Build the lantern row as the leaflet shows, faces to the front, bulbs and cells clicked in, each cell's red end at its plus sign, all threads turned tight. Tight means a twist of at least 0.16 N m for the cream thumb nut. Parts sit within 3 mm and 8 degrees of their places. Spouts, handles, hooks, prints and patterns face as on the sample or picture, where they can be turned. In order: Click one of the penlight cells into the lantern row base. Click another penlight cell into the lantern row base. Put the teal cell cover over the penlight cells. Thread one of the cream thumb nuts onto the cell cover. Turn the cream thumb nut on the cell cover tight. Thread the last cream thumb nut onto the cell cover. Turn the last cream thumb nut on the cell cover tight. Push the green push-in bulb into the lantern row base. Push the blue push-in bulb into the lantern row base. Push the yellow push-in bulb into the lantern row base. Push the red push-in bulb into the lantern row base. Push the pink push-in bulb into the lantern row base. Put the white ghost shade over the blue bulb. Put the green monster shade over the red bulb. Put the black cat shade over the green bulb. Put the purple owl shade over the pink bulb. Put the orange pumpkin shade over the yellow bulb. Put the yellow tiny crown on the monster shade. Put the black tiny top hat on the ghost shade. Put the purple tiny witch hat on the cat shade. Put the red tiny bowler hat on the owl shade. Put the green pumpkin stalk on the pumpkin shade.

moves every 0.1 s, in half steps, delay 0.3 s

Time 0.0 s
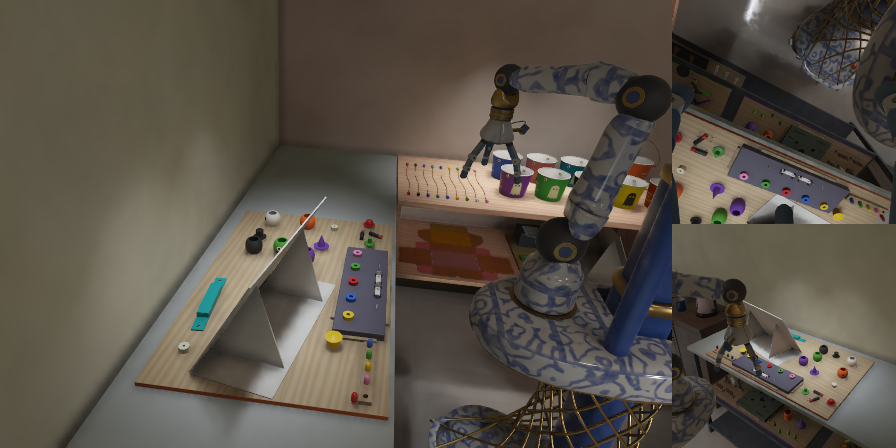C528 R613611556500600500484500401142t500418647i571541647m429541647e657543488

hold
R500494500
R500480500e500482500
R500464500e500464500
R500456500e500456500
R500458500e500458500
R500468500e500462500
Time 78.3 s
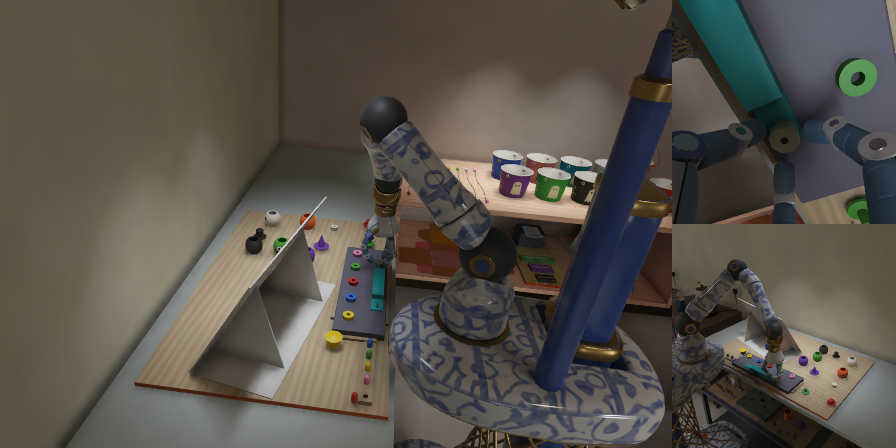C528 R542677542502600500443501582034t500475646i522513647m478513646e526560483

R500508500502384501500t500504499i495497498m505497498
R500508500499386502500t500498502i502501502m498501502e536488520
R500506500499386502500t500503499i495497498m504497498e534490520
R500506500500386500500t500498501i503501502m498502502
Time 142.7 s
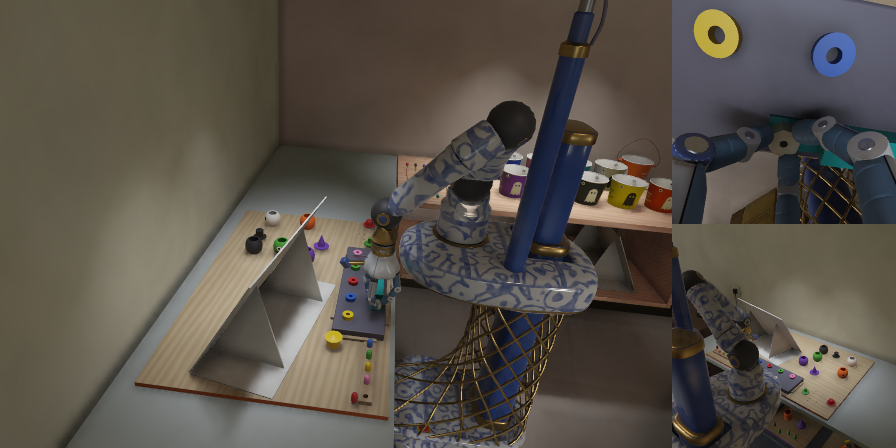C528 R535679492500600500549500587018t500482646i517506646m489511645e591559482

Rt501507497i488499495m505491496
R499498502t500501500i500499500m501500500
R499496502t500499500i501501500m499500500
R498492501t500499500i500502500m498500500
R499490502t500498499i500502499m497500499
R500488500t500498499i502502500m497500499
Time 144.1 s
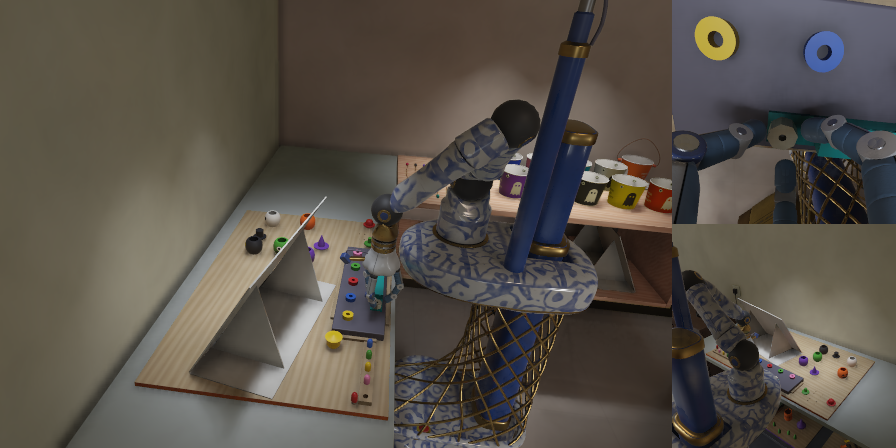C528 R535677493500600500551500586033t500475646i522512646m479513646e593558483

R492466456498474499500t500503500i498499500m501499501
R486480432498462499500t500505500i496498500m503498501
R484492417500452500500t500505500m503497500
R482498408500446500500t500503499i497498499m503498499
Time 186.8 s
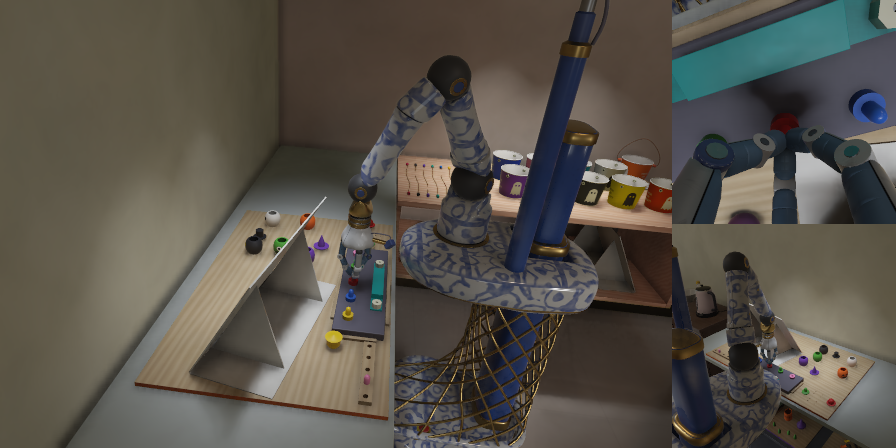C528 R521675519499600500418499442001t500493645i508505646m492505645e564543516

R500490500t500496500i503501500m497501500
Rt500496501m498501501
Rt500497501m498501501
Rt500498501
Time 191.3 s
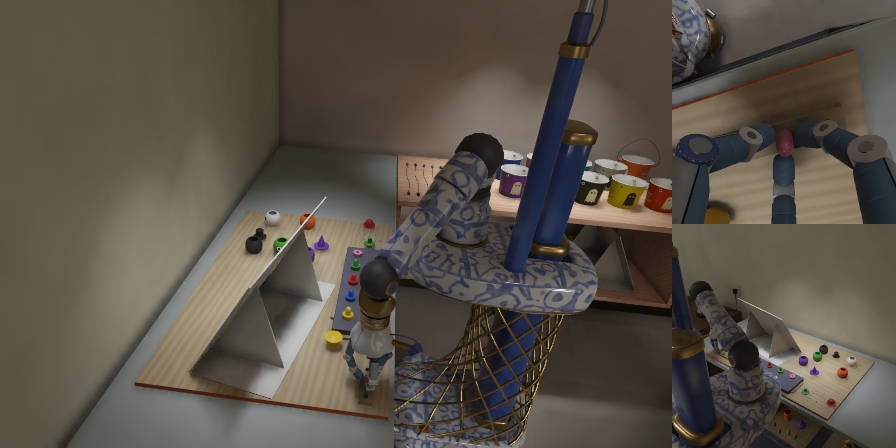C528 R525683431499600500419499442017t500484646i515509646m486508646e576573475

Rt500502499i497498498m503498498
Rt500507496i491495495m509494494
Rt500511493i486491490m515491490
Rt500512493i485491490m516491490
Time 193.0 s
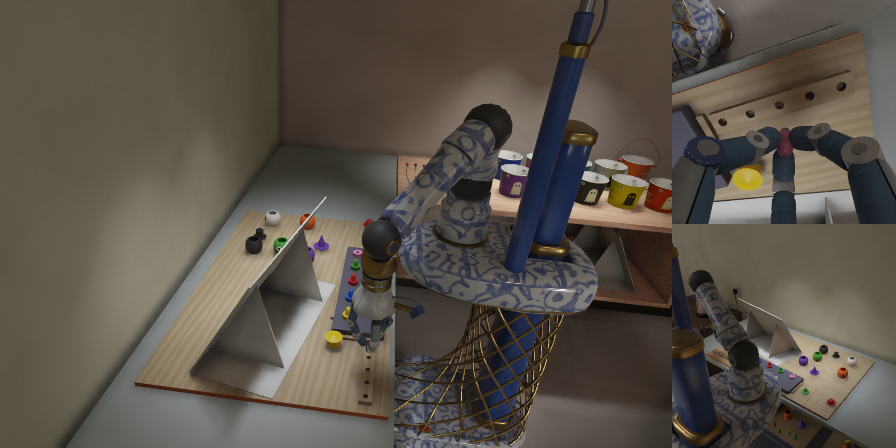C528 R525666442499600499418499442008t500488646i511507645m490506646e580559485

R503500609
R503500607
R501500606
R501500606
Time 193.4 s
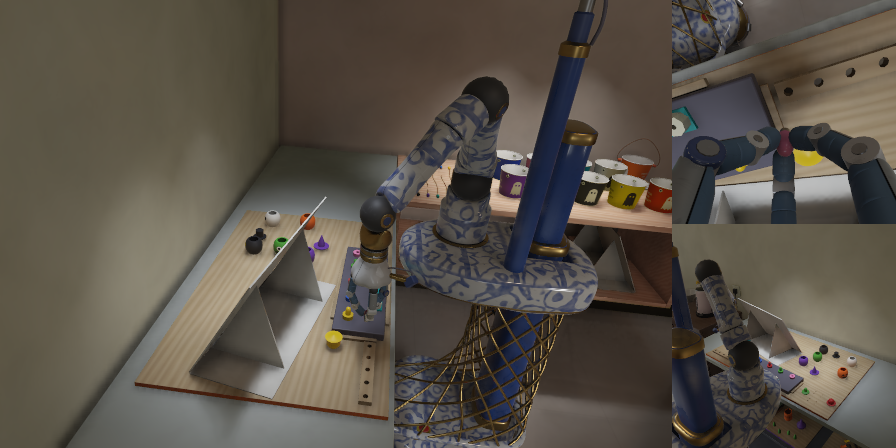C528 R525665466499600499419499442008t500488646i511507645m490506646e579548496

R501500606
R501500606
R501500606e494484542
R502500604e494488538
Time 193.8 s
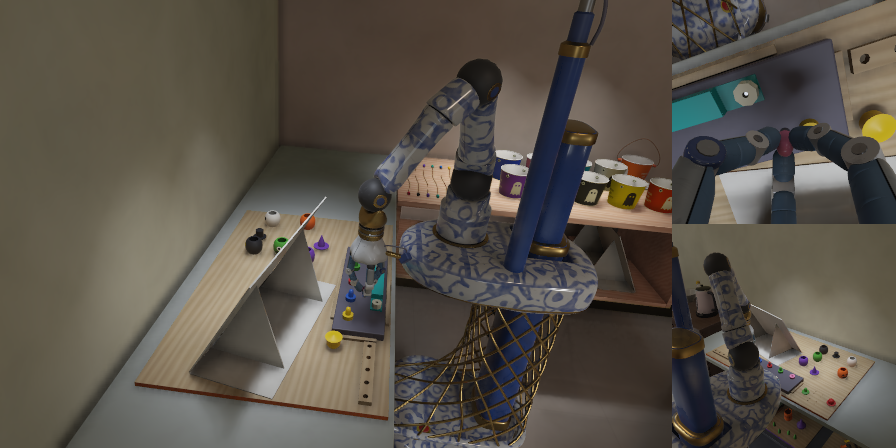C528 R525665492499600499418499442008t500488646i511507645m490506646e577540510

R500500604
R499500606
R499500606
R501498606
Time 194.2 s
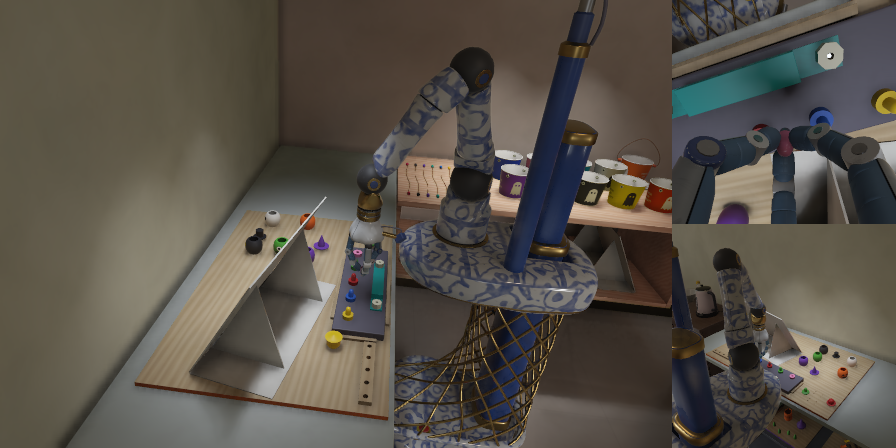C528 R525665515499600499418499442008t500488646i511507645m490506646e575537520

R500500604
R500502604
R499512591
R500524573
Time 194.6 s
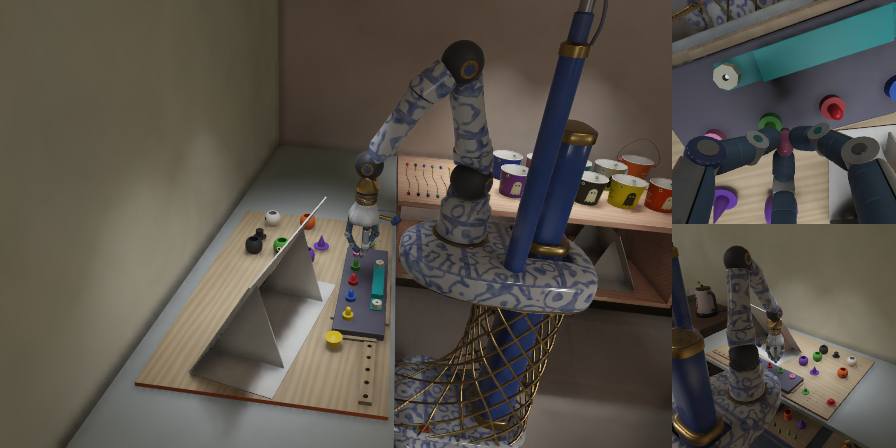C528 R525665535499600499418499442008t500488646i511507645m490506646e572536528

R499532541
R500532515e464516496
R499520502
R500506500
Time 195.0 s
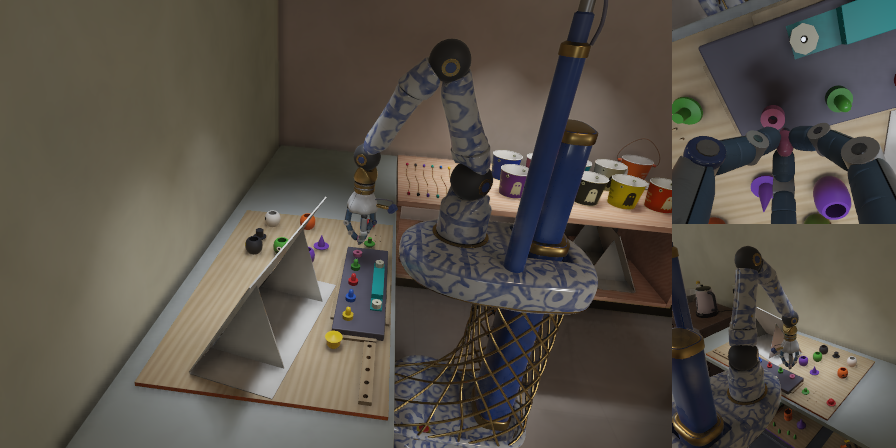C528 R526668556500600500418499442008t500488646i511507645m490506646e564538535

hold
hold
R500508500
R500518500
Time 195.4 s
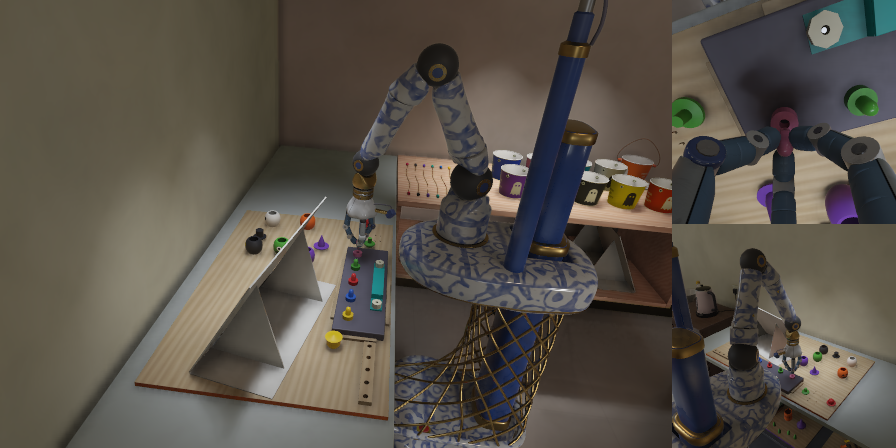C528 R525672557500600500418500442008t500488646i511507645m490506646e561539534

R500520500
R500516500
R502514501
R500512500
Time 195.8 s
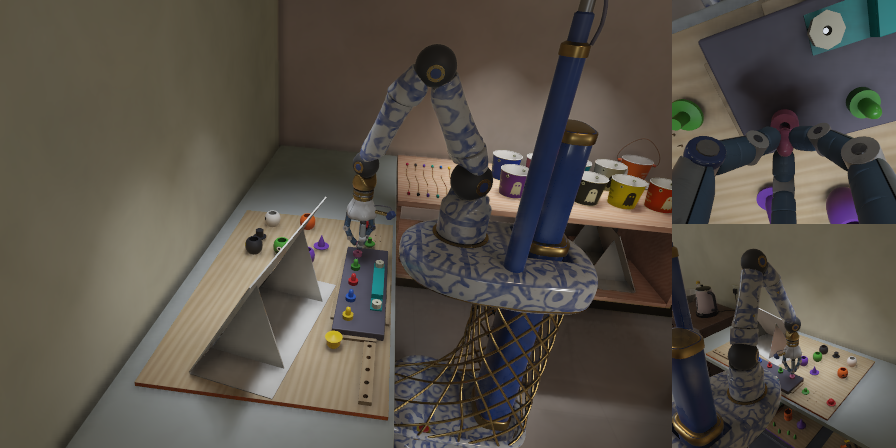C528 R525674557500600501418500442008t500488646i511507645m490506646e559540535

R500506500i487492492m516493490
hold
hold
Rt500506497i493496496m508496496
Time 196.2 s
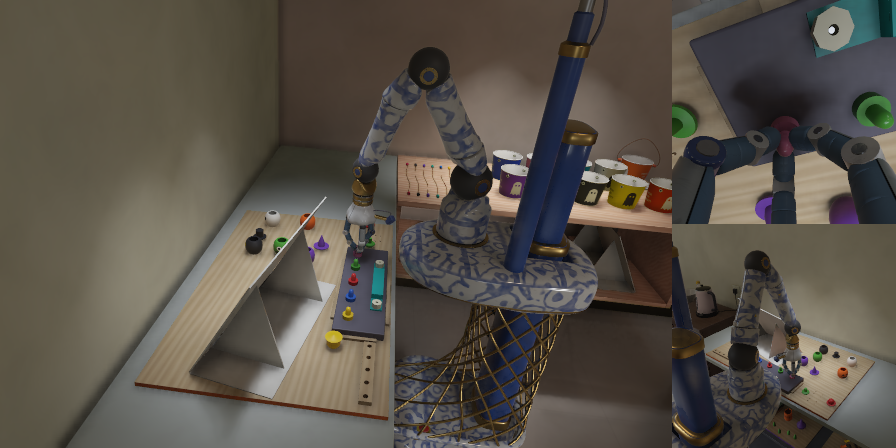C528 R525677557500600501418500442008t500488646i511507645m490506646e556542535

Rt500499500i499500500m500499500
Ri501500500m499500500
Rt500499500i501500500m499501500
Rt500498500i502501500m499501500
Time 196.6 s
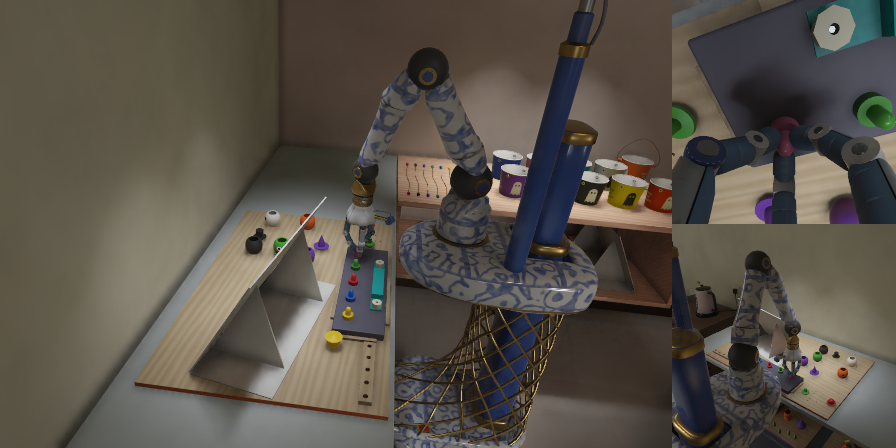C528 R525678557499600500418500442009t500488646i511507646m490506646e556542536

hold
hold
Ri499500500
R500496500
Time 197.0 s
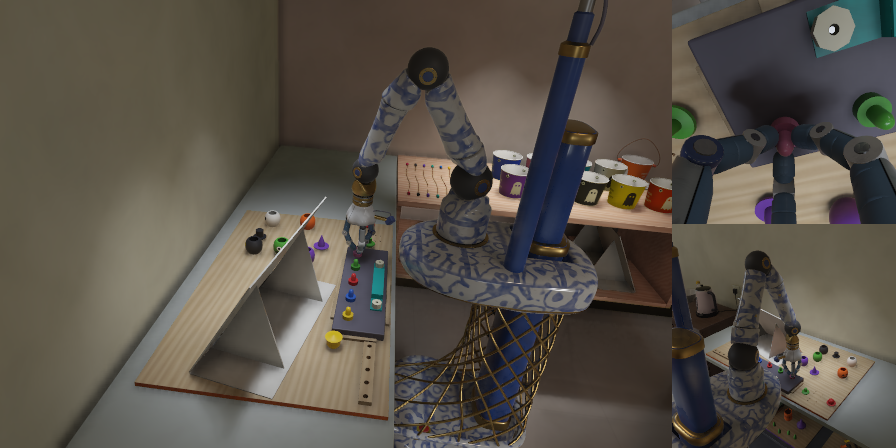C528 R526678557499600500418500442013t500486646i513508646m487507646e556542536

R500488500
R500482500t500504500i497498500m504498500
R500480500
R500486500i497498500m504498500
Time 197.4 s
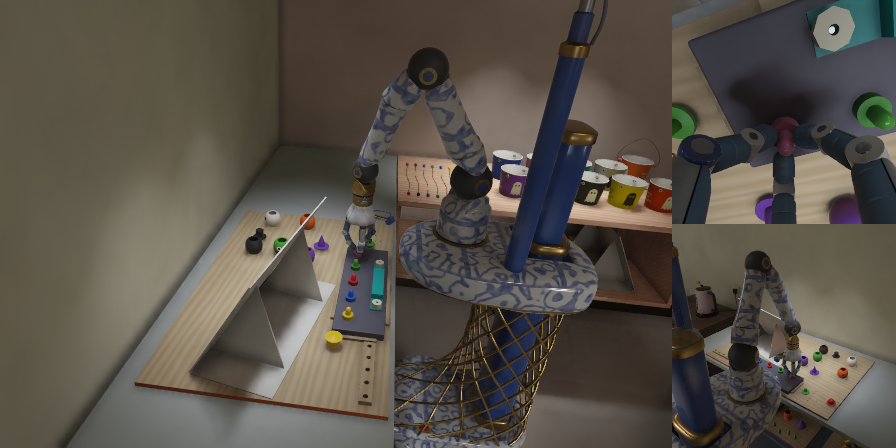C528 R526677557499600500418500442014t500485646i513508646m487507646e557541535

Rt500504501i497498501m504498500
R500502500i497498501m504498500
R500510500t500504500i496497500m504497500
R500514500t500505500i495497500m504498500
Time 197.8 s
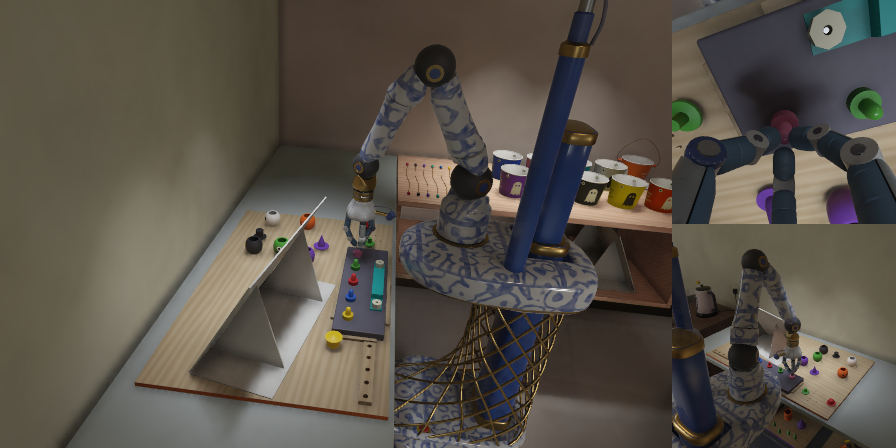C528 R526674557499600500418500442007t500489646i511507646m490506647e560540535

R502518501t500504498i495497497m505497497
R502524501t500506497i492495495m507496496
R500528500t500506496
R501530498
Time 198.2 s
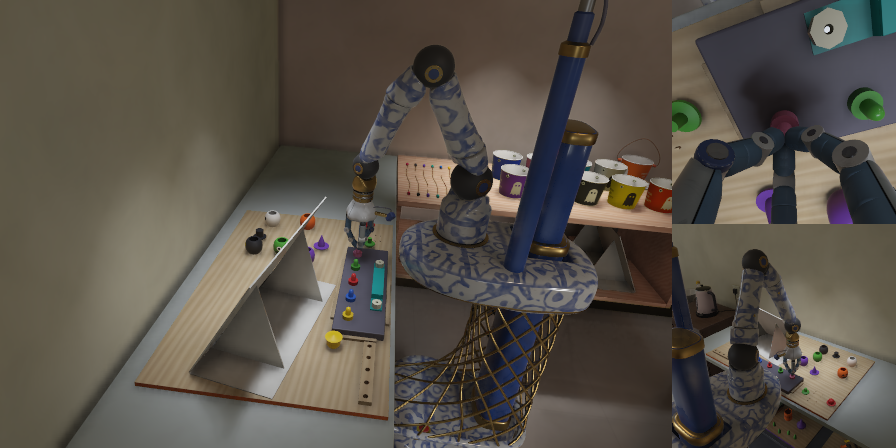C528 R525674557499600500418500442001t500492648i508505648m494504647e558540535

R502530499
R502524499t500503499i496498498m504498498
R502514499t500500501i500500501m501500500
R501504498t500499501i501500501m499500500
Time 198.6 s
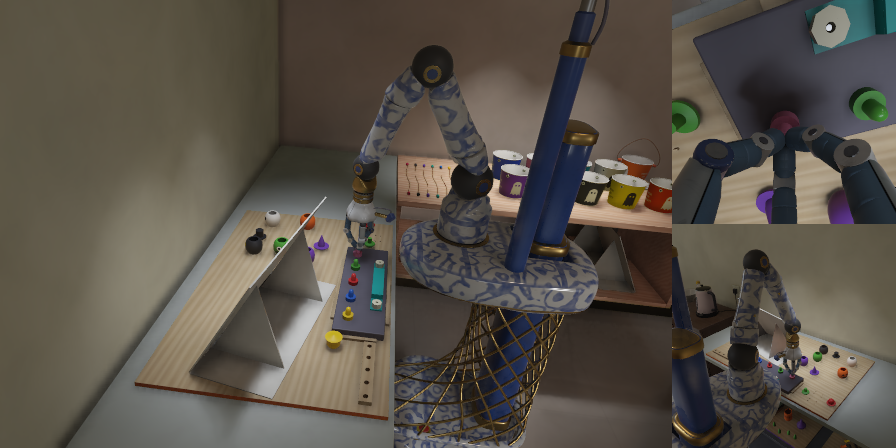C528 R525675557498600500418499442001t500492646i509505646m493504646e557541536

R500492500t500498500i501500500m499500500
R500488500t500497500i502501500m498501500
Rt500497500i503501500m498501500
Rt500496500m497502500
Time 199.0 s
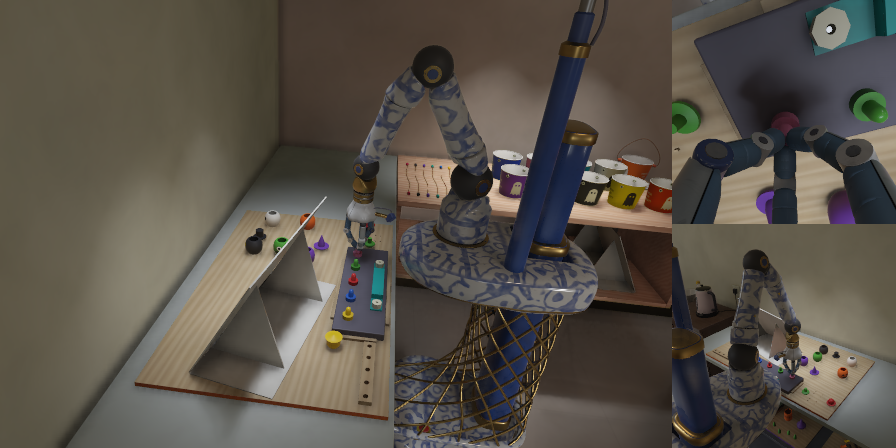C528 R525675557499600500418500442003t500491647i509506647m493505646e559540535

Rm497501501
hold
R500490500500502500500t500495500i504503500m494503501
R497474503500504500500t500489500i509505500m490506500
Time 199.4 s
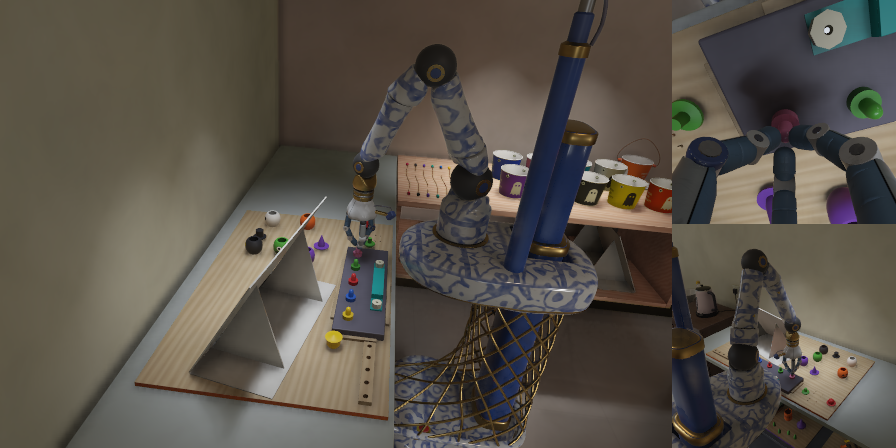C528 R526673557499600500418500442008t500488646i512507647m491506646e560540535

R484470514500514500500t500485500i513508500m486508500
R463480529500530500500t500483500i515509500m485509500e485510487
R441492541500546500500t500484500i515509500m485509500
R430498551500556500500
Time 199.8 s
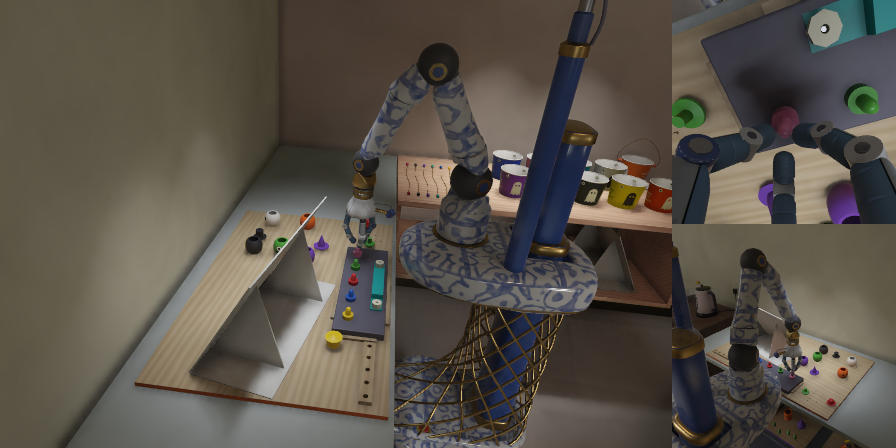C528 R525670558499600500417500444025t500479646i518510647m483510646e563538535

R426500556500560500500
R424502556502560501500
R424502557502562501500
R424500557500562500500
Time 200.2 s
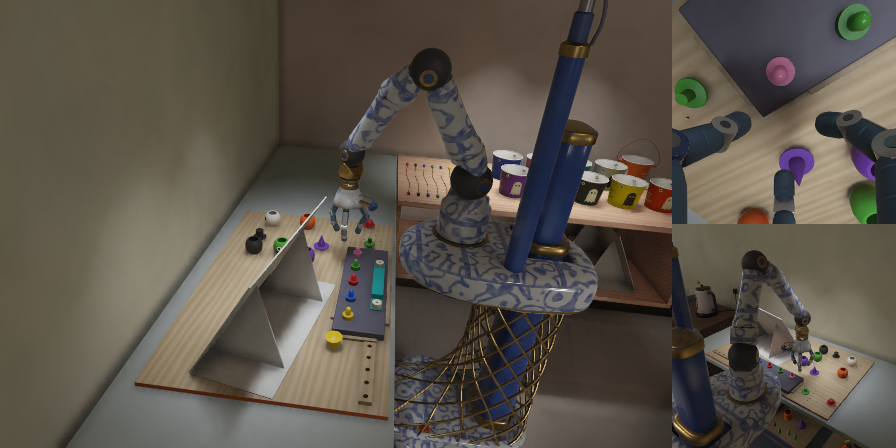C528 R512668567500600500403500477061t500461646i533519647m467519646e551545532

R423500559501562502500
R424500557501562502500e442560508
R424500557501562502500
R424502557502560501500
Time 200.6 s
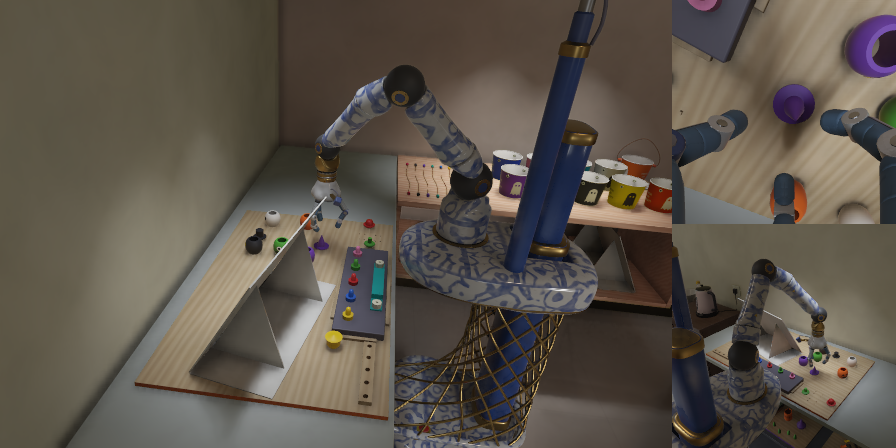C528 R495668579501600500403501524064t500460646i535520647m465520646e538556533

R426500558500562500500
R424500557499562502500
R423500559501562502500
R423500559501560502500
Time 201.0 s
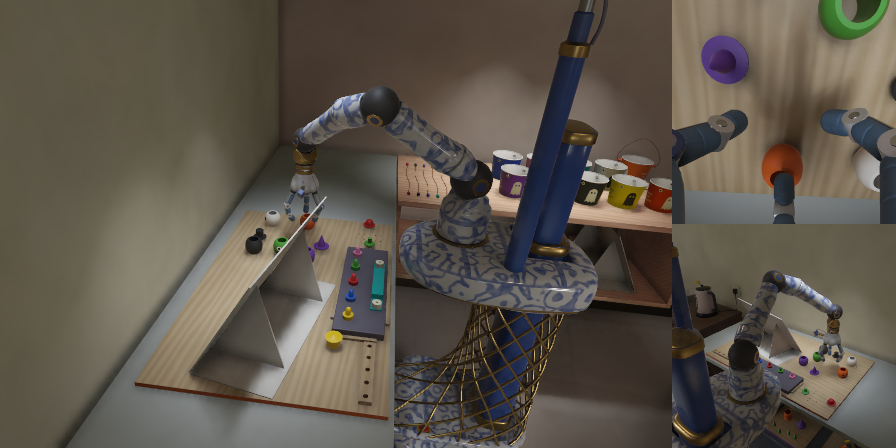C528 R479668592502600501424501565064t500460646i535520647m465520646e526571538

R431500553501556502500
R441502548501548502500
R457510534501534502500
R476522518501518502500
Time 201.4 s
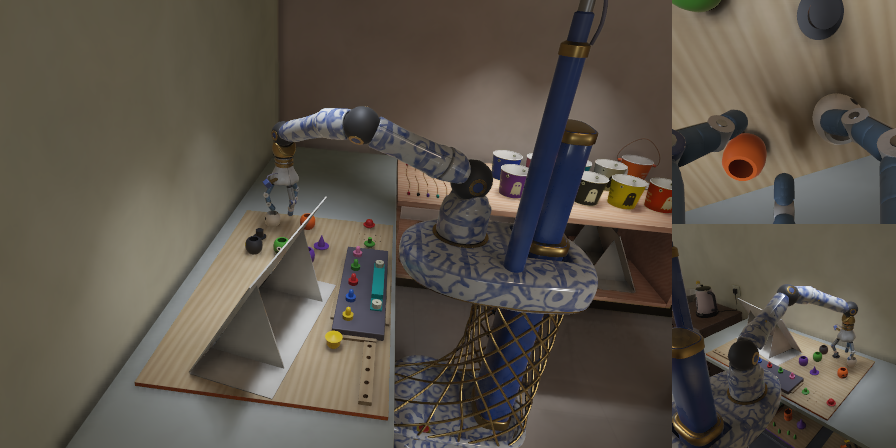C528 R462668604502600500460501592064t500460646i535520647m465520646e518586552

R492520506
R498510501499502502500
hold
hold
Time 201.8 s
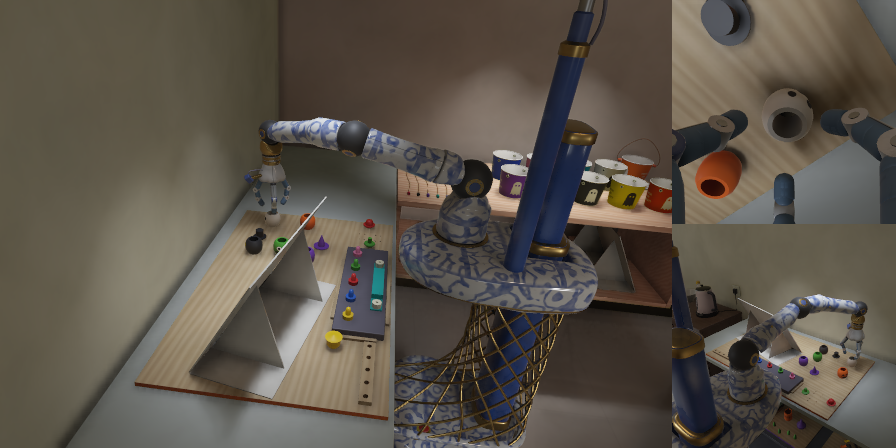C528 R455671609502600500481500598064t500460646i535520647m465520646e517595559

hold
hold
R501514502501498502500
R501532502503498505500
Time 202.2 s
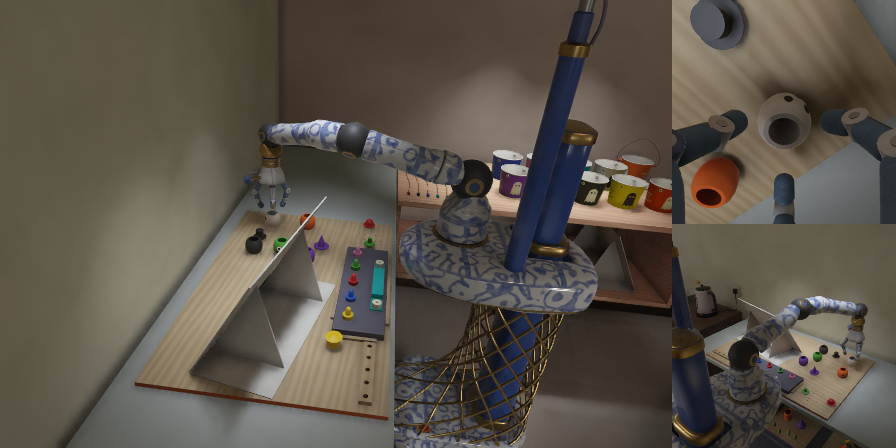C528 R454672609501600500482500598064t500460646i535520647m465520646e517595560

R502540501e493518488
R501540498
R500530500500498500500
R500520500
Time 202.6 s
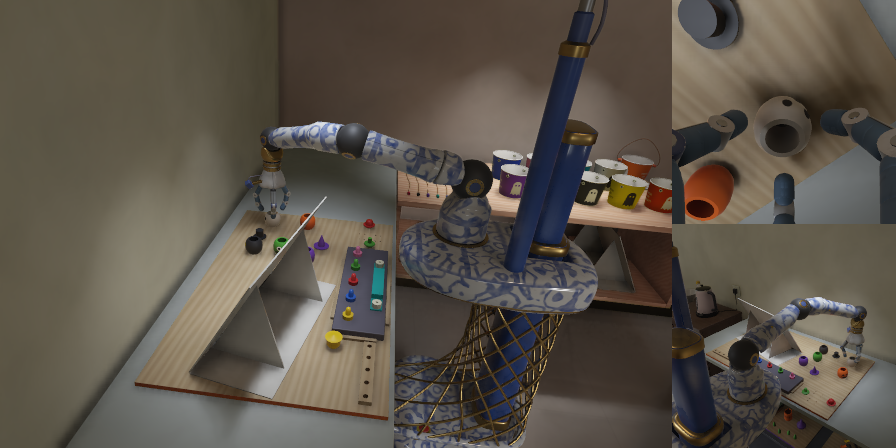C528 R455677610499600501481499598064t500460646i535520647m465520646e517596559

hold
hold
R500500500t500502500i497498500m502499500
Rt500505500i495497500m504498500
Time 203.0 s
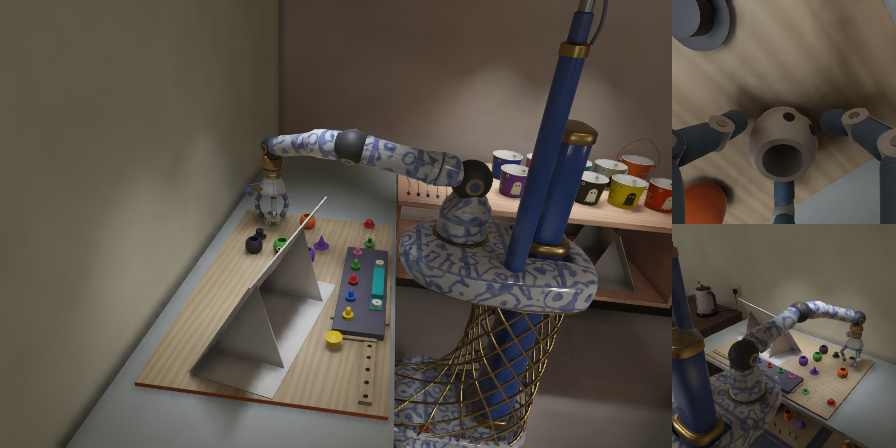C528 R455683610499600501480499598064t500460646i535520647m465520646e516600558

hold
Rt500505500i495497500m504497500
Rt500504500i496498500m504497500
Rt500504500i497498500m504498500
Rt500502500i497498499m502499500
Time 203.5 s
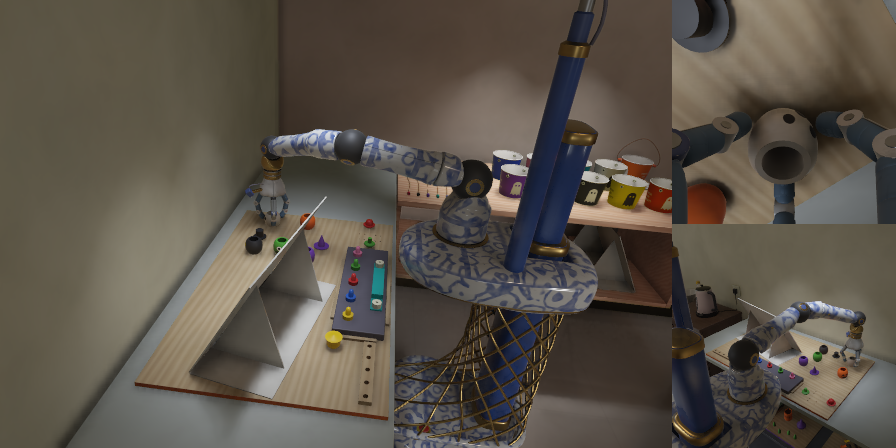C528 R455683610499600501480499598056t500464646i531518647m468519646e516600558

Rt500505498i493495497m506496498
Rt500508497i488493495m510494496
Ri489493496m511494496
Ri490494497
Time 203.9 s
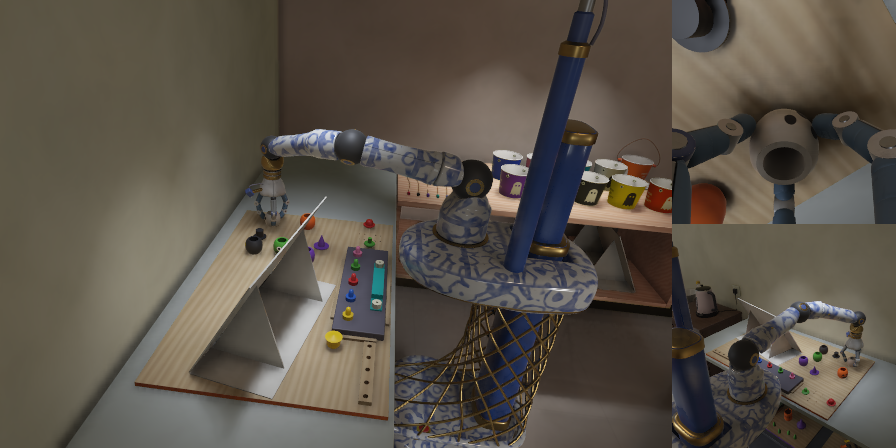C528 R455683610499600501480499598050t500467647i528517647m471517647e516600558

Rm510495497
hold
hold
R503480497500498500500
R508464492500494500500
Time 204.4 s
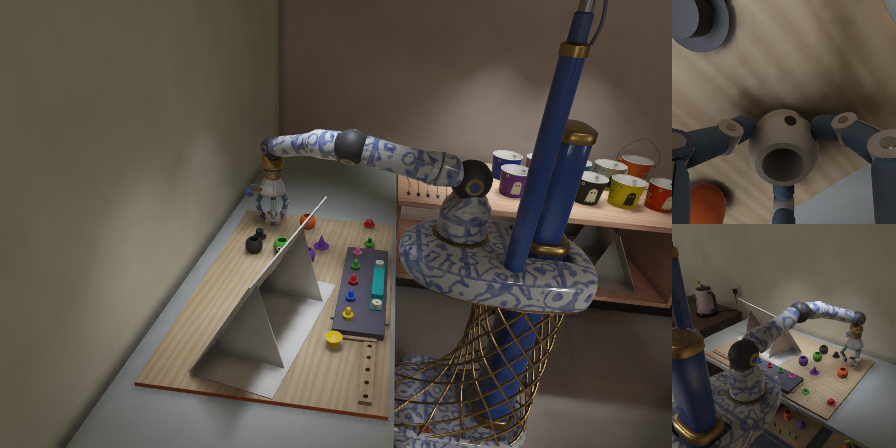C528 R455683610499600501480499598048t500468646i527516646m472516646e516600558

R525462472500478500500
R543470452500460500500
R558474435500446500500
R567478425500438500500
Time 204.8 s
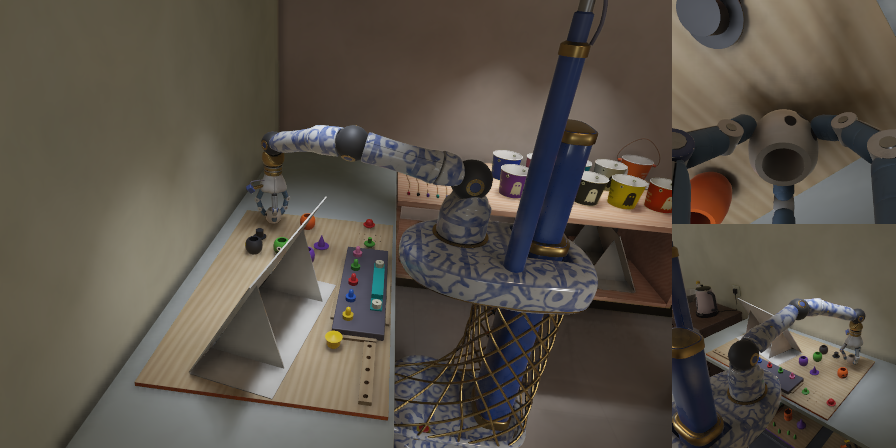C528 R457677607499600501473499596048t500468646i527516646m472516646e517593554

R572478422499434498500e538422430
R572478421499434498500
R570478422501434498500
R572476422501434498500
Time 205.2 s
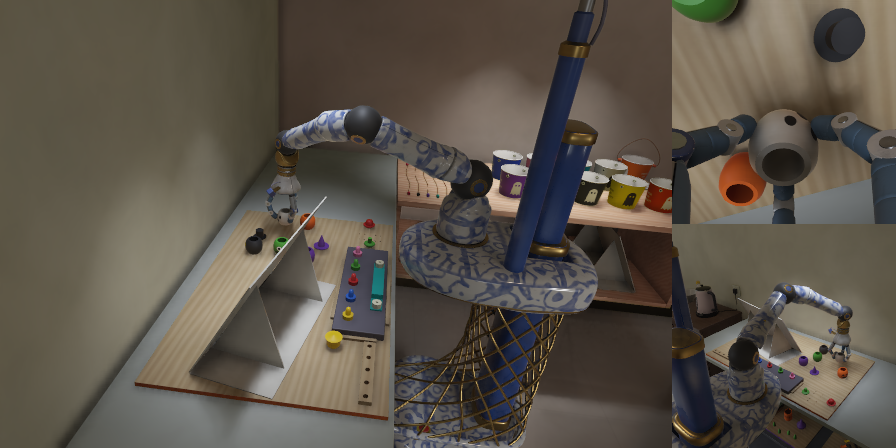C528 R471672592498600500434498575048t500468646i527516646m472516646e523575538

R572476421499434498500
R570478422499434498500
R570478422499434498500
R572478422501434498500e574444479
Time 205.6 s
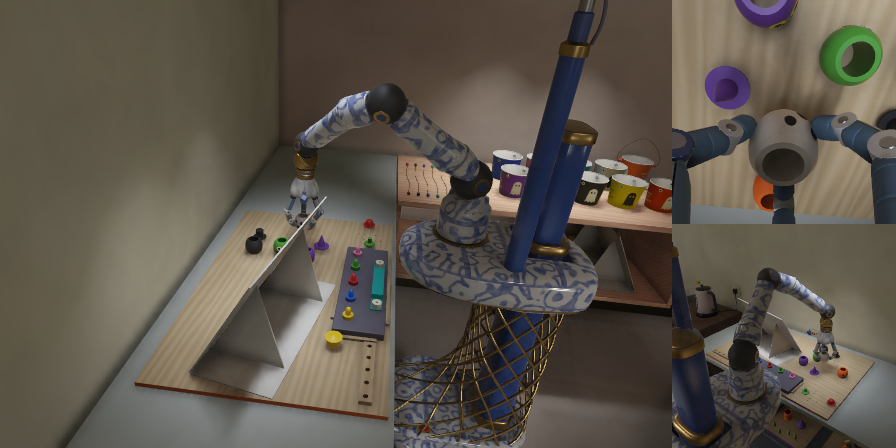C528 R486667576498600500407498536048t500468646i527516646m472516646e536558530

R570480422501434498500e575450484
R566484419499434498500e573454491
R559488417499434498500e566462496
R548492412501434498500e557472495
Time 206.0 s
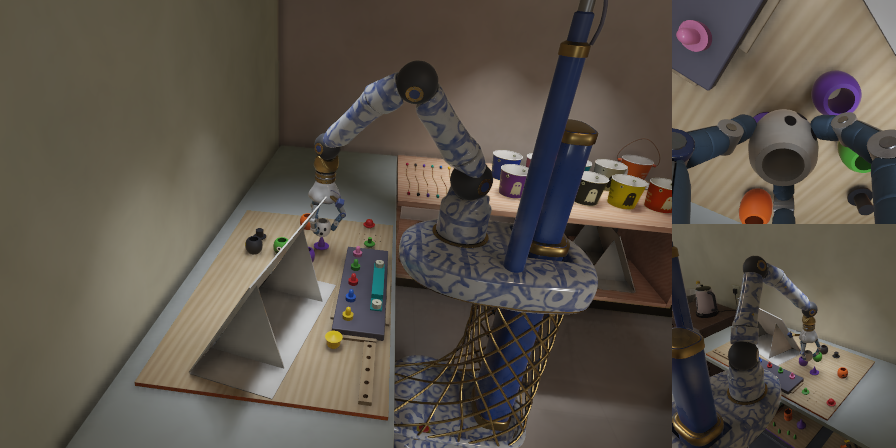C528 R499664561498600500400498493048t500468646i527516646m472516646e549548527

R537496406501434498500e546482492
R528498402498434499500e534488489
R520502400498436499500
R516504399498436499500
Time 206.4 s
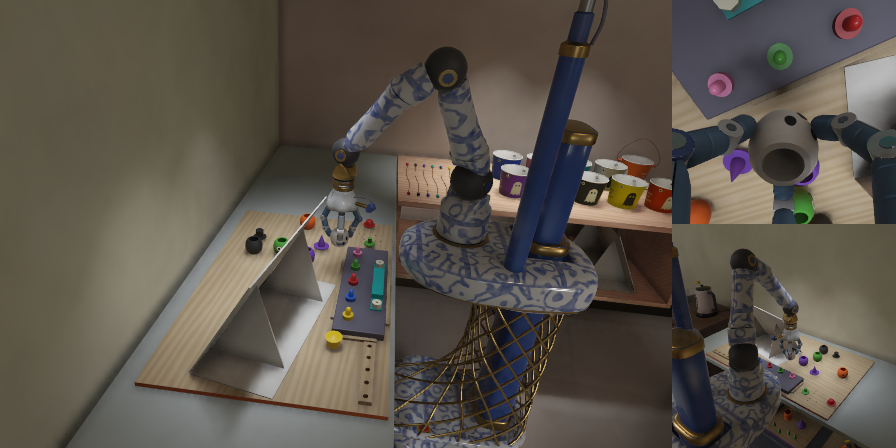C528 R512661540499600499419499441048t500468646i527516646m472516646e566539525

R514504398498436499500
R512504399498438499500
R508504411498446499500i491493497
R508506427498456499500
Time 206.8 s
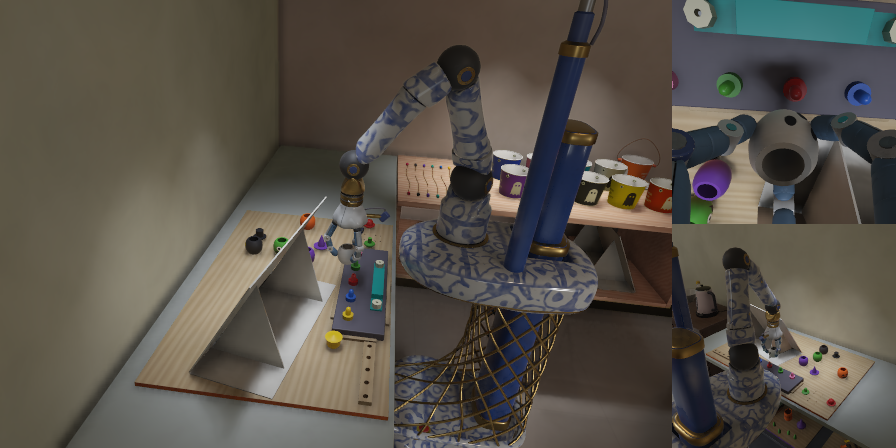C528 R516662517500600499456499410048t500468646i527516646m472516646e570538521

R505514454498470499500
R502522480500486500500
R500516494
R500506500498500499500
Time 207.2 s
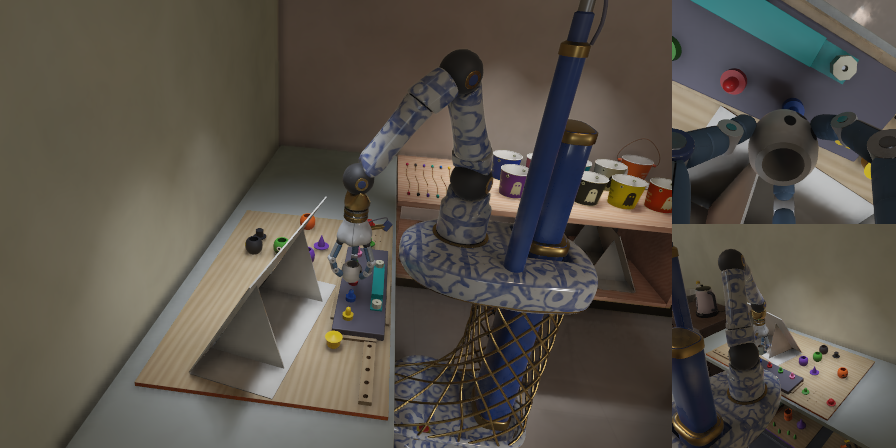C528 R518664501501600499488499401048t500468646i527515646m472516646e569540516

hold
hold
R501510498501498502500
R502520499503498505500e499510481
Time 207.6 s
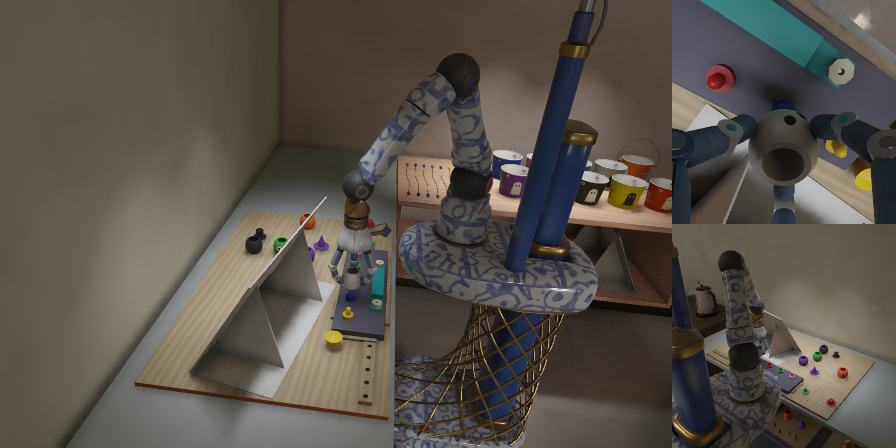C528 R518666501501600499490499400048t500468646i527515646m472516646e568541515

R502528499501498504500
R502532499
R500528500
R500522500
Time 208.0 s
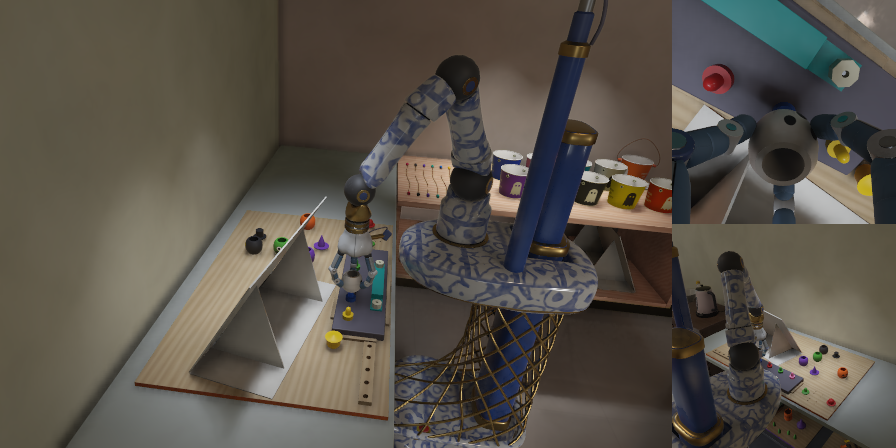C528 R518669500499600500492499400048t500468646i527515646m472516646e568542513

R499516502
R500512500
R500512500
R500510500
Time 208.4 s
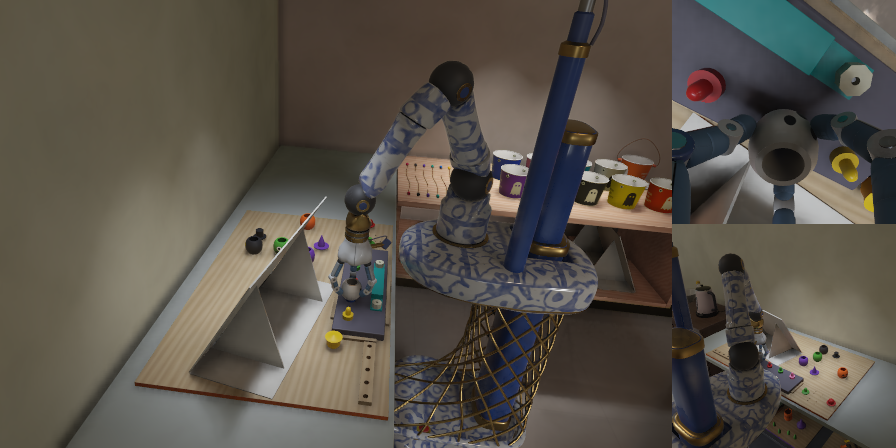C528 R518676500499600499492499400048t500468646i527515646m472516646e564545511

hold
hold
R502500501502500501500t500506499i493496498m507495498
Rt500502499i497499499m502498499
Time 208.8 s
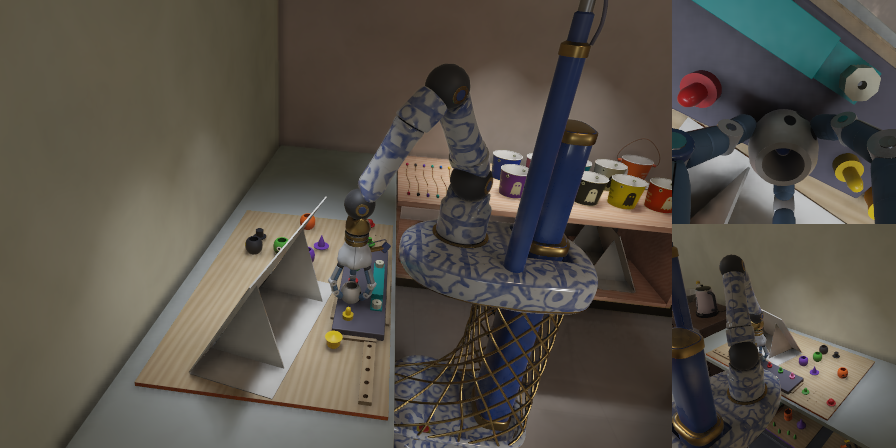C528 R518678500499600499492499400048t500468646i527515646m472516646e562546510

R500498500500500500500t500499500i501500500m500501500
Rt500499500i501500500m499501500
Rt500498500i502501500m499501500
Rt500498500i502501500m498501500
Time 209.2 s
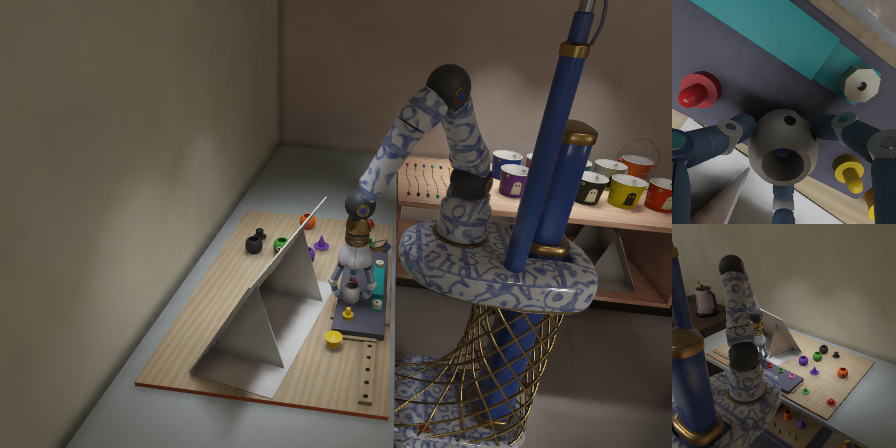C528 R518678500498600500492500400050t500467646i528516646m471516646e563546509

Rt500497500i502501500m498501500
Rt500498500i503502500m498501500
R500498500
R499482502t500499500m499501500
R500466506500502500500
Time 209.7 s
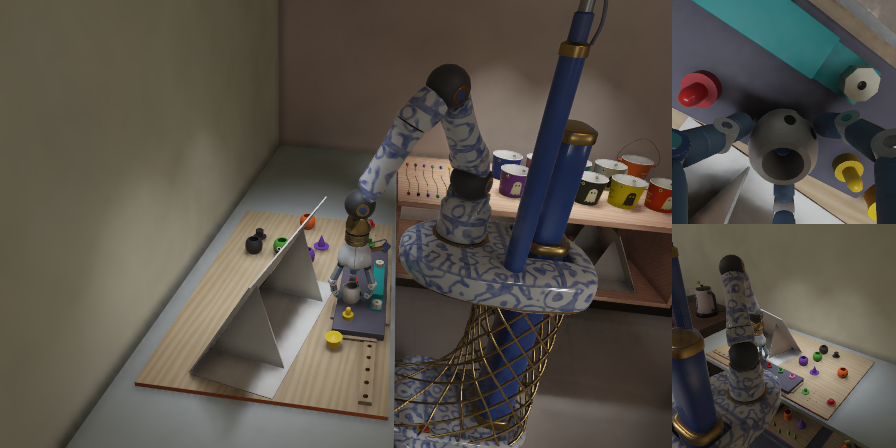C528 R518677500498600500492500400057t500463646i531518646m468518646e563546510

R499456525500512500500
R495456546500526500500t500498500i502502500m498501500
R490470572500538500500
R489486590501548498500i502501500
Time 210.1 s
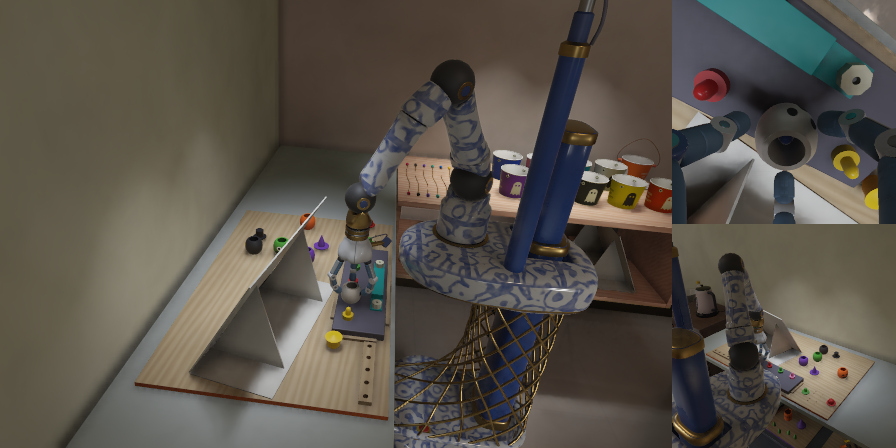C528 R518671502498600500488499401059t500462646i533519646m468519646e566543513

R484494600501554498500e490498520
R482496601502556501500
R477498597502558501500
R469500597501558498500
